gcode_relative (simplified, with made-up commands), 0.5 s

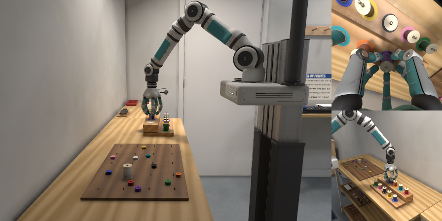R 524 -310 113, 0 0 -100, 44 90 0, 45, tips 0 -30 146, 29 -9 146, 18 25 146, -19 25 146, -28 -9 146. Base. Camera 455 1190 396, -1 -98 -18, -100 1 1

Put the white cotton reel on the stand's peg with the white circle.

G91 G1 X0.3 Y1.2 Z20.1 A0.0 B0.0 C0.0 S46.2
M100 (index) -1.1 0.3 0.1
M100 (ring) 0.9 -0.8 -0.2
